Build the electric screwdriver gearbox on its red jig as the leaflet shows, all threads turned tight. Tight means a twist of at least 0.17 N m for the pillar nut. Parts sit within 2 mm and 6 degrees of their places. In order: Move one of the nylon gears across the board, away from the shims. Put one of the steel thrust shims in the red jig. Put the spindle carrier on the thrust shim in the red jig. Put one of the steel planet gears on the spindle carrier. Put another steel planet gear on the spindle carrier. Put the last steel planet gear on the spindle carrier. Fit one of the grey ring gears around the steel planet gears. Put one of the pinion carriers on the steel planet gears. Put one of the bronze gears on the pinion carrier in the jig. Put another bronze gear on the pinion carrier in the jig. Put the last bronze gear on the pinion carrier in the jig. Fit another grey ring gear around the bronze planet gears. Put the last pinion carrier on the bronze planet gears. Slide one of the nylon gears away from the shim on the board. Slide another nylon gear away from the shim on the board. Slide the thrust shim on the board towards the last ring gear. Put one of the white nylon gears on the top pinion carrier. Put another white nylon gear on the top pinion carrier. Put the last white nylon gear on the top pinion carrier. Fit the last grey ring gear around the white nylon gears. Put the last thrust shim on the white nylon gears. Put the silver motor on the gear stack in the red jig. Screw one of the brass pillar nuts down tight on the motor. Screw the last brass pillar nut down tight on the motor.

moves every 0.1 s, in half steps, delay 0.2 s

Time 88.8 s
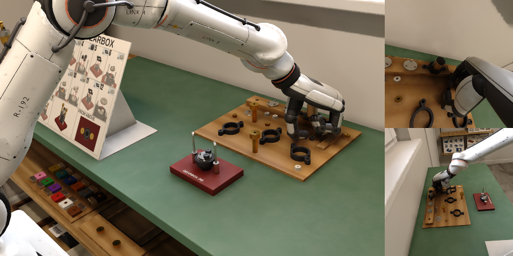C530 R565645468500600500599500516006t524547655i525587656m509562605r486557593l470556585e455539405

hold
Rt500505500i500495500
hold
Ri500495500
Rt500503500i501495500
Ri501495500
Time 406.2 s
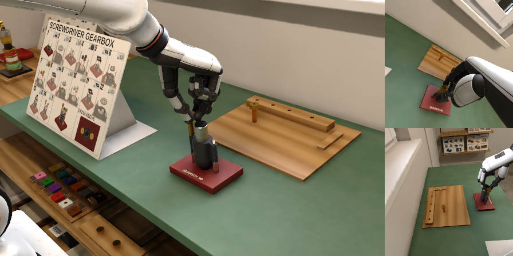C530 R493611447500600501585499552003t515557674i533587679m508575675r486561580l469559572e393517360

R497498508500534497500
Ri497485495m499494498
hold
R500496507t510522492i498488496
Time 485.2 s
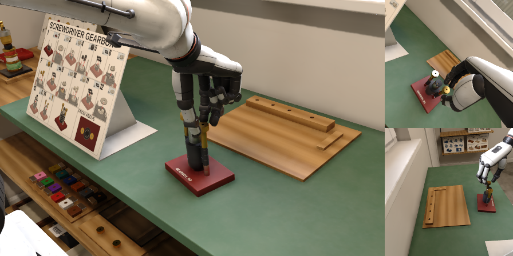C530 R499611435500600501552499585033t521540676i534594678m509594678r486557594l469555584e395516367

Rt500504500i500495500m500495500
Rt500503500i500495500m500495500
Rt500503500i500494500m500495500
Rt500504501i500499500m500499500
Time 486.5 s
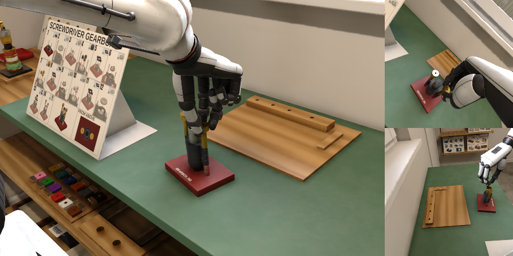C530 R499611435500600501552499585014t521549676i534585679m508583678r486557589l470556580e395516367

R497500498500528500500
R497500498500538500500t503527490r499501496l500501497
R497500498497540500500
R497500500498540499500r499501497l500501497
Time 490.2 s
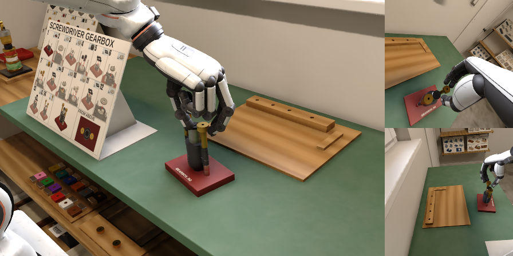C530 R498611435501600499594499467033t521540676i534594678m509594678r486558593l469556582e401516367

R516430512t501498501i500502500m500501500l501499501
R527418517t501492501i500507500m500507500
R535410523t501487500i500512500m500512500
R534420522t500487500i500513500m500513500
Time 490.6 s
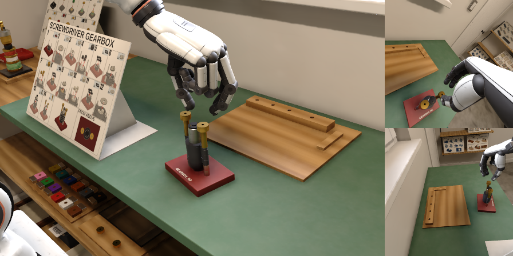C530 R500598437501600500594499467035t521538677i534595678m509595678r486557594l470556585e401516366

R527444517
R516472509t500496500
R505490504
R500498500502500501500
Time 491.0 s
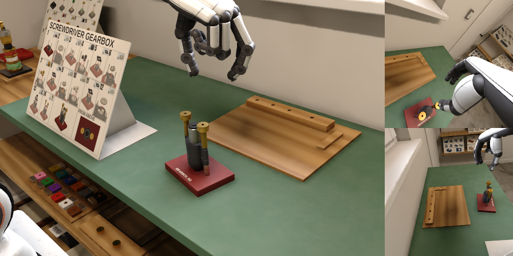C530 R507583441501600499594499467063t521524677i534609678m509609678r486557594l470555585e405516371

hold
R500500497
hold
hold
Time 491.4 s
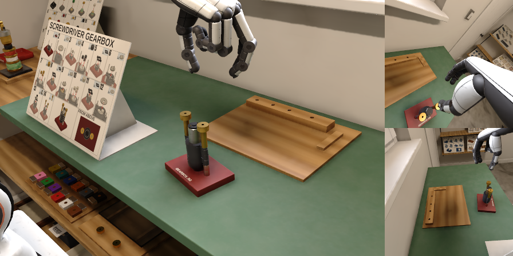C530 R507582442500600500594500467064t521524677i534609678m509609678r486557594l470555585e405516371

hold
hold
hold
hold
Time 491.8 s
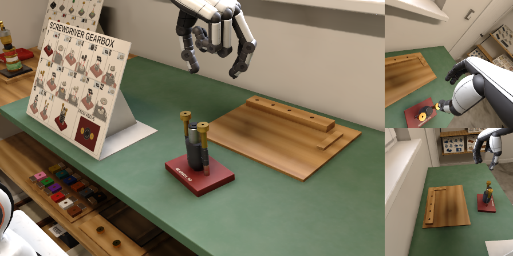C530 R507582442500600500594500467064t521524677i534609678m509609678r486557594l470555585e405516371

hold
hold
hold
hold
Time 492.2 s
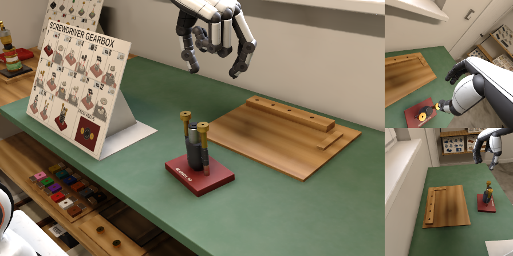C530 R507582442500600500594500467064t521524677i534609678m509609678r486557594l470555585e405516371

done
